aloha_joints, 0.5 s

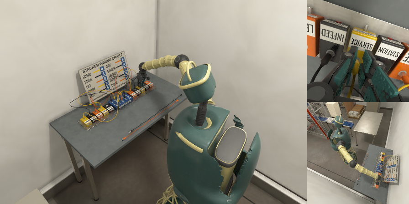R joints 110 43 25 58 -46 -48 3, 916 -648 930, 20 -4 -98, 15 99 -1, 14. Torso joints 725. Base. Camera -202 829 2212, 42 -65 -63, -83 -55 1
[1.921, 0.746, 0.432, 1.011, -0.799, -0.837, 0.049, 0.12, 0.725, 0.000, 0.000, 0.000]

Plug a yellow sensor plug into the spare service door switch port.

[1.897, 0.742, 0.441, 0.990, -0.789, -0.842, 0.036, 0.00, 0.724, 0.000, 0.000, 0.000]
